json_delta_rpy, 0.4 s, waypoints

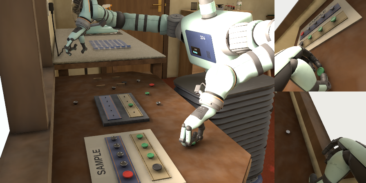R 679 -135 164, 0 0 -100, 91 42 0, 34, tips 12 8 93, 13 71 94, 6 36 62. L 513 457 12, 0 0 -100, -97 -26 0, 7, tips 15 -24 91, 15 -52 92, 6 -37 62. Base. Camera 926 990 406, -40 -85 -34, -91 42 0

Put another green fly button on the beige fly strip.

{"right": {"position": {"x": -0.5, "y": -0.1, "z": 0.1}, "rotation": {"roll": 0.0, "pitch": -0.2, "yaw": 0.0}, "grip": 0.41, "thumb": {"thumb_x": 0.0, "thumb_y": -0.1, "thumb_z": 0.0}, "index": {"index_x": -0.3, "index_y": 0.5, "index_z": 0.3}, "middle": {"middle_x": 0.0, "middle_y": 0.0, "middle_z": 0.1}}, "left": {"position": {"x": -0.3, "y": 0.4, "z": 5.8}, "rotation": {"roll": -0.1, "pitch": -0.1, "yaw": 0.1}, "grip": 0.03, "thumb": {"thumb_x": 0.0, "thumb_y": -3.7, "thumb_z": -1.7}, "index": {"index_x": 0.2, "index_y": 3.0, "index_z": -1.8}, "middle": {"middle_x": 0.0, "middle_y": -0.1, "middle_z": -4.7}}, "base": {"forward": 0.2, "left": -0.2, "turn_left": 0.0}}
